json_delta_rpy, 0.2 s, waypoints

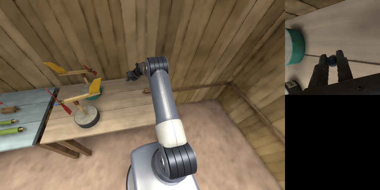R 741 123 127, 35 57 -74, 26 -82 -51, 17. Base. Head -12 52. Camera 16 138 809, 61 -13 -78, -20 -98 0

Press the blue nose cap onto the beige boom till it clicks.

{"arm": {"position": {"x": 4.5, "y": 36.4, "z": 22.4}, "rotation": {"roll": 10.0, "pitch": -0.6, "yaw": 0.5}, "grip": 0.00}, "base": {"forward": 0.0, "left": -0.1, "turn_left": 0.0}}
